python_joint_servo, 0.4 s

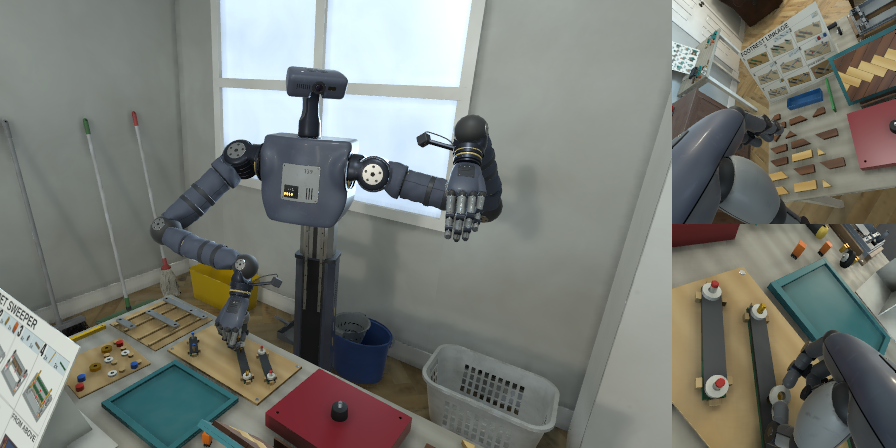R joints 42 33 -89 113 11 -78 86, 403 -61 39, -8 3 -100, 100 4 -8, 7, tips 18 31 107, 18 61 107, 7 45 65, -10 42 57, -21 41 52. L joints 8 78 34 116 83 -99 19, 408 454 470, 0 0 -100, -100 0 0, 96, tips 15 12 123, 21 -106 124, 4 -106 125, -13 -107 122, -28 -104 102. Torso joints 784. Base. Camera 1260 415 718, -92 -24 -30, -27 96 6
right.servo_j([0.734, 0.577, -1.549, 1.978, 0.188, -1.362, 1.507])
right.gripper.move(0.007)
right.move_thumb(0.018, 0.031, 0.107)
right.move_index(0.018, 0.061, 0.107)
right.move_middle(0.007, 0.045, 0.065)
right.move_ring(-0.010, 0.042, 0.057)
right.move_little(-0.021, 0.041, 0.052)
left.servo_j([0.140, 1.367, 0.601, 2.021, 1.447, -1.725, 0.334])
left.gripper.move(0.096)
left.move_thumb(0.015, 0.012, 0.123)
left.move_index(0.021, -0.106, 0.124)
left.move_middle(0.004, -0.106, 0.125)
left.move_ring(-0.013, -0.107, 0.122)
left.move_little(-0.028, -0.104, 0.102)
torso.move(0.784)
base.move(0.000, 0.000, 0.000)

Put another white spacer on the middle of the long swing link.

right.servo_j([0.737, 0.580, -1.548, 1.965, 0.211, -1.339, 1.503])
right.gripper.move(0.000)
right.move_thumb(0.018, 0.034, 0.105)
right.move_index(0.019, 0.055, 0.105)
left.servo_j([0.141, 1.370, 0.598, 2.020, 1.448, -1.722, 0.335])
